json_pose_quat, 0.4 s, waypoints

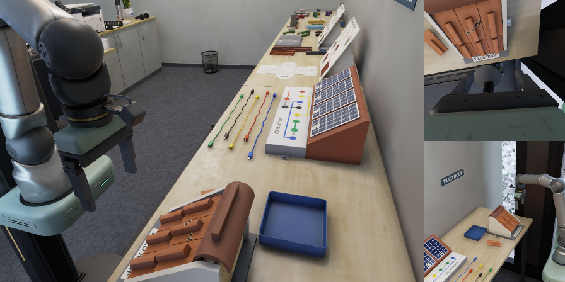R 463 -193 240, 0 0 -100, -10 -100 0, 95. Camera 770 -515 542, -30 81 -49, 95 32 -6
{"arm": {"position": [0.463, -0.193, 0.240], "rotation": [0.000, -0.999, 0.048, 0.000], "gripper": 0.095}}

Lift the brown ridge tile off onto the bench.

{"arm": {"position": [0.517, -0.167, 0.251], "rotation": [0.000, -0.968, 0.250, 0.001], "gripper": 0.056}}
